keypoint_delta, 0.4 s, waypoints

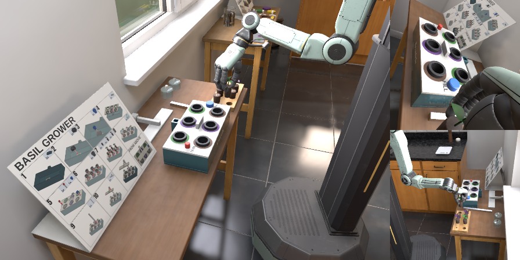R 135 608 1112, 0 100 0, -80 0 -60, 24, tips 20 34 149, 31 77 150, 8 78 149, -13 49 73. Base. Camera 730, 0 60 80, 100 1 0

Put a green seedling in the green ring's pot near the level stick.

R450460425492500486510501513t501510498i499494499m500495498r500502495
